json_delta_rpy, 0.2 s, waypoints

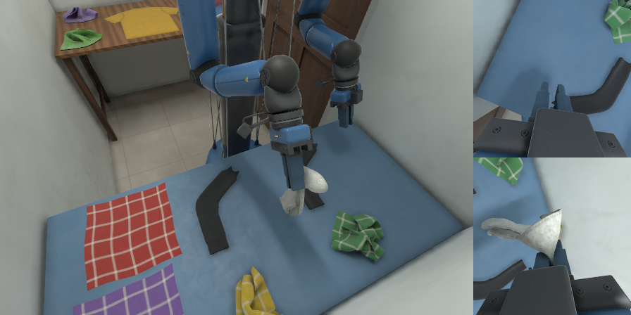R 533 -154 1020, 68 -6 -73, 72 -10 69, 10. L 338 198 898, 40 12 -91, 29 -96 0, 14. Base. Camera 718 -380 1444, -55 25 -79, 39 92 2

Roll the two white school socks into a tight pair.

{"right": {"position": {"x": 0.3, "y": -13.9, "z": -1.1}, "rotation": {"roll": 0.3, "pitch": 2.0, "yaw": -7.5}, "grip": 0.10}, "left": {"position": {"x": 0.7, "y": 0.7, "z": 0.2}, "rotation": {"roll": 0.2, "pitch": -0.1, "yaw": -0.4}}, "base": {"forward": 0.0, "left": -0.1, "turn_left": 0.0}}
